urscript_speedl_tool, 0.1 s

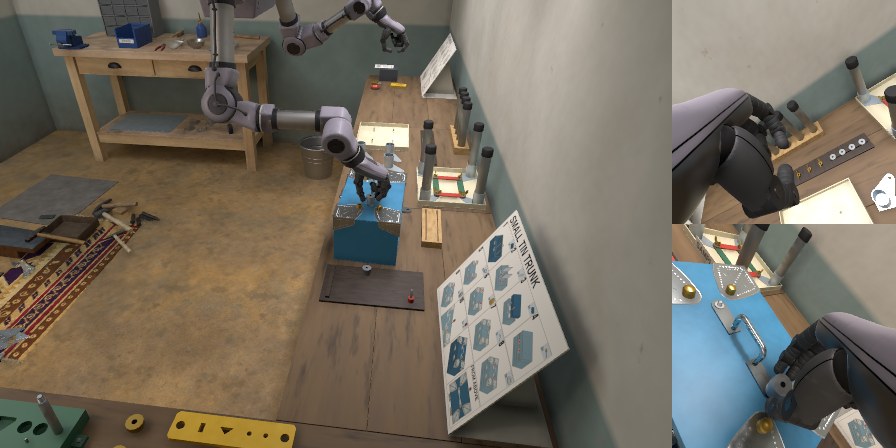R 99 648 1134, 0 100 0, 95 0 32, 27, tips 15 26 125, 22 68 126, 5 68 126, -11 40 66, -27 38 59. L 225 420 1834, 5 100 0, -100 5 6, 7, tips 15 -31 108, 22 -62 109, 5 -43 74, -11 -40 66, -27 -38 59. Base. Camera 1623, 0 55 84, 100 0 0

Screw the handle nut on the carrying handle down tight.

speedl(in_tool([0.000, 0.000, 0.000, 0.00, 0.00, 0.00]), a=5) # right
rq_move(240) # right
set_thumb([0.000, 0.000, 0.000]) # right
set_index([-0.001, -0.010, 0.001]) # right
set_middle([0.000, -0.009, 0.000]) # right
set_ring([0.000, 0.000, 0.000]) # right
set_little([0.000, 0.000, 0.000]) # right
speedl(in_tool([0.000, 0.000, 0.000, 0.00, 0.00, 0.00]), a=5) # left
rq_move(235) # left
set_thumb([0.000, 0.000, 0.000]) # left
set_index([0.000, 0.000, 0.000]) # left
set_middle([0.000, 0.000, 0.000]) # left
set_ring([0.000, 0.000, 0.000]) # left
set_little([0.000, 0.000, 0.000]) # left
set_base([0.000, 0.000, 0.00])
